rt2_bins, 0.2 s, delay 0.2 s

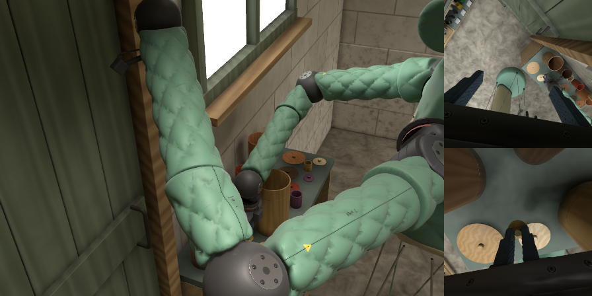R 576 90 80, 1 0 -100, 1 -100 0, 13. L 565 459 717, 0 0 -100, 58 -81 0, 110. Camera 23 1156 1220, 43 -71 -55, -87 -49 -4

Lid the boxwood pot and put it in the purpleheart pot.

0 101 114 149 128 129 131 255 128 128 128 128 128 128 0
